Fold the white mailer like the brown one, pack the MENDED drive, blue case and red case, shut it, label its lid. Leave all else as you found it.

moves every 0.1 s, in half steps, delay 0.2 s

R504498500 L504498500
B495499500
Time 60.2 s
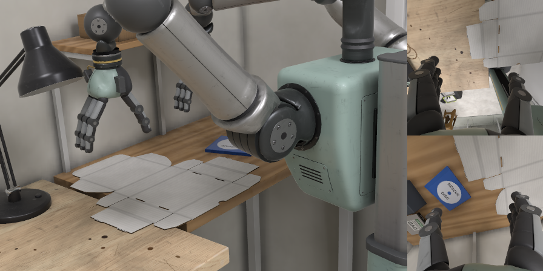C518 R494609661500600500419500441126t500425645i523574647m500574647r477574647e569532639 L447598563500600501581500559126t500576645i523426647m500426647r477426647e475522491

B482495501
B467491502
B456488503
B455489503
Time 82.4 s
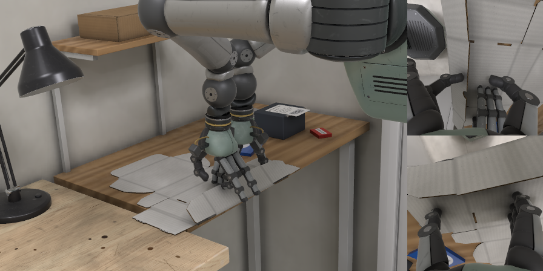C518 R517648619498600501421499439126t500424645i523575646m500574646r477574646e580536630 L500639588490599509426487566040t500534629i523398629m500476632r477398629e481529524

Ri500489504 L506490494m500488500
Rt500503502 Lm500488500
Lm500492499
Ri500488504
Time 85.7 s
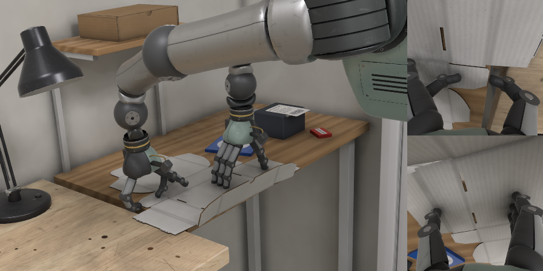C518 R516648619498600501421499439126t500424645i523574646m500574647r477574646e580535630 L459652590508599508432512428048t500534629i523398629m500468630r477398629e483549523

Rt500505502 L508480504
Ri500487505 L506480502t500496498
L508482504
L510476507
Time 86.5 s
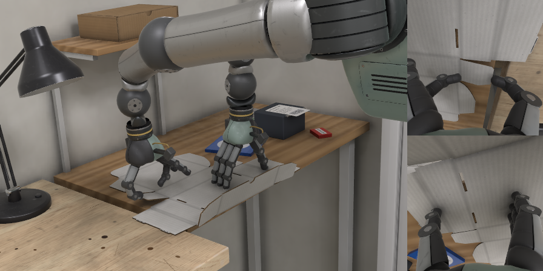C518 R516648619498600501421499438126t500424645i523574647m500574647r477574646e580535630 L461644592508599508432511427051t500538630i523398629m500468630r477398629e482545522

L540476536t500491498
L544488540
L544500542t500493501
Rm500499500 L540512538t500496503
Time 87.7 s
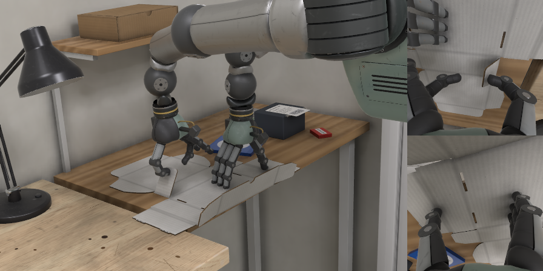C518 R517648619498600501421499438126t500425645i523574646m500574646r477574647e580535630 L475638608508599508432512428045t500531631i523398629m500468630r477398629e496542536

Rt500505502 Lt500502500
hold
L504500494t500501500
Rt500504501 Lt500501500
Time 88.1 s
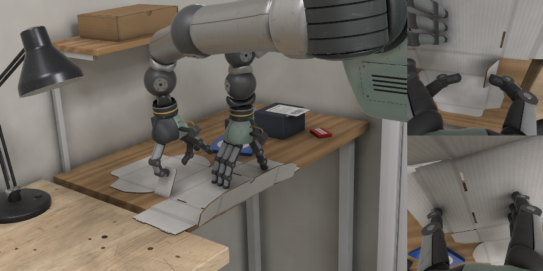C518 R517648619498600502421500438126t500425646i523574647m500574647r477574647e579535630 L475638608508599509432512428048t500534631i523398629m500468630r477398629e495542536

L504498494
Rr500498500
hold
Lt500499499
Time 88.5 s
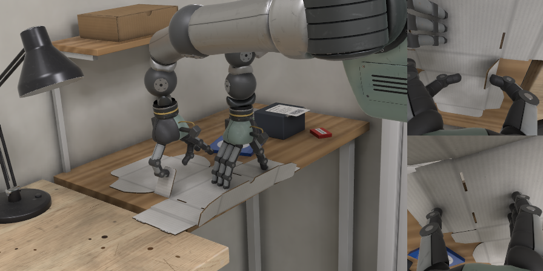C518 R517648619498600501421500438126t500425645i523574646m500574647r477574647e580535630 L475638607508599509432512428049t500535632i523398629m500468630r477398629e494542535

L504504498t500499500m500501500
L508522504496500502500t500499499m500505500
L513540511494498506500m500508500e597544553
L519540521494498508500m500511500e598546547
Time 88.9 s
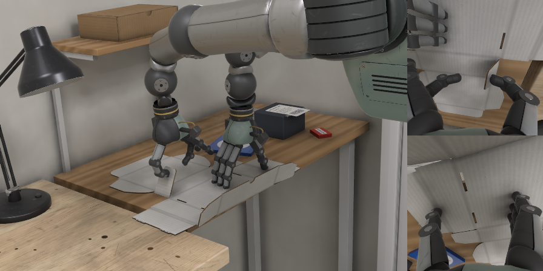C518 R517648619498600501421499438126t500424645i523574647m500574647r477574646e580535630 L475639607508599508432511428049t500535631i523398629m500469630r477398629e494542535

L521538523496500506500t500498499m500501499
Rr500499501 L515526511496502504500t500494497i500503502m500504498r500503502
Lt500492497i500504504m500503498r500504504e502504500
Rr500499501 L489488483500500502500i500504504m500505499r500504504e464468492
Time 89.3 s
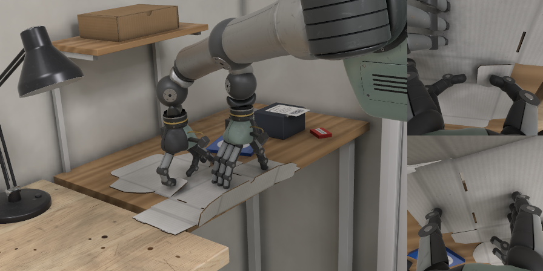C518 R517648619498600501421499438126t500425645i523574647m500574647r477574646e579535630 L479648612504600504432506427040t500534630i523398629m500476630r477398629e512551544

Rt500504501i500485504 L476464469500498502500t500493499i500504504m500506499r500504504e439450483
L468456458498500502500t500494499m500506498
L463466450496502502500t500494499i500502501m500506498r500502501
Rt500503502i500484505 L459480444496500502500t500494499m500507498
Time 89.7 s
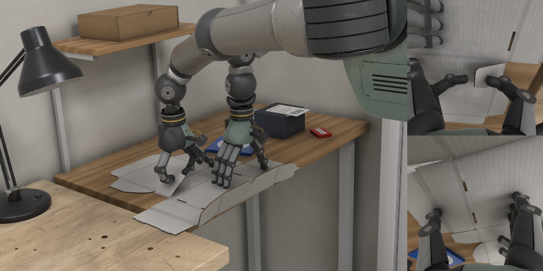C518 R517648619498600501421499438126t500425645i523574646m500574647r477574647e579535630 L476644609502600503432504427027t500527628i523402633m500482628r477402633e506545542

Rm500498500 L459494444496500502500t500494499m500506499
Rt500504502 L468500458496500502500t500502502i500495496m500496504r500495496
L485500477t500500502i500491492r500491492
Ri500485505 L498500492t500499502i500489491r500489491
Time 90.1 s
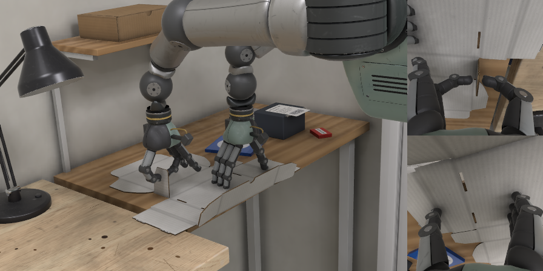C518 R516648618498600501421499438126t500424645i523574646m500574647r477573647e580535630 L467641598500600500431500427014t500520627i523407637m500489626r477407637e492538534

Rr500500499 Li500493494r500493494
Rm500499501 Lt500498500i500496496r500496496
Li500498498r500498498
hold
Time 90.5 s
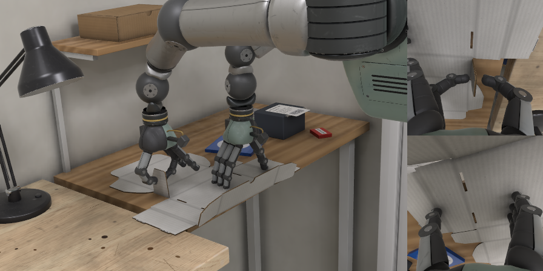C518 R517648619498600501421499438126t500424645i523574646m500574646r477574647e580535630 L466641597500600500431500427020t500520629i523399630m500482631r477399630e490538532

Rr500500501 L504500500
L506500504
L506500504
hold
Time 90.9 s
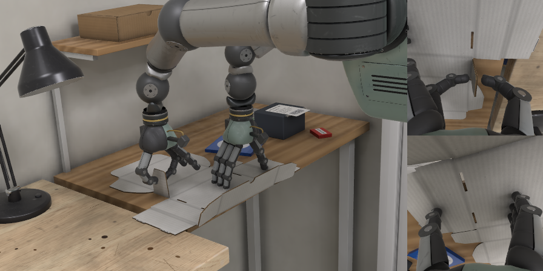C518 R517648619498600501421499438126t500424645i523574646m500574646r477574646e580535630 L466641597500600500431500427020t500520629i523398629m500482631r477398629e490538532

hold
L502498496
hold
Lm500501500
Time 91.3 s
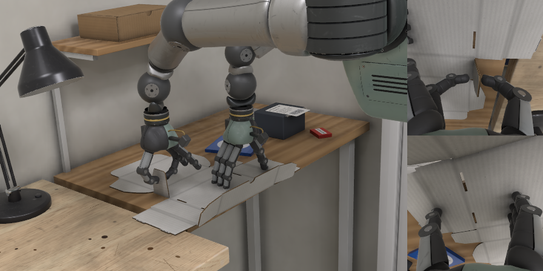C518 R517648619498600501421499438126t500425645i523574646m500574646r477574647e580535630 L467641598500600500431500427020t500520629i523398629m500482631r477398629e491538533

Lt500496500m500504500
Lt500495500m500505500
Rm500498501 Lm500505500
Lt500496500m500505500
Lt500497500m500505500
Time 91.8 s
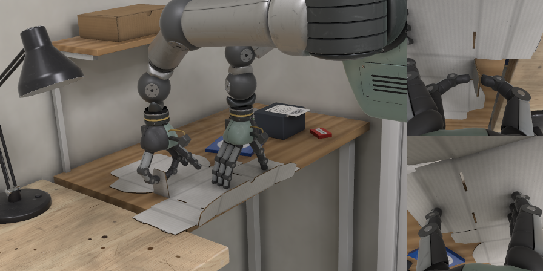C518 R517648619498600501421499438126t500425645i523574646m500574646r477574647e580535630 L467641597500600500431500427015t500517629i523398629m500485631r477398629e491538533

Lt500497500m500505500
Rt500503502 Lt500496500m500505500
Rr500500499 Lt500496500m500505500
Lt500496500m500504500
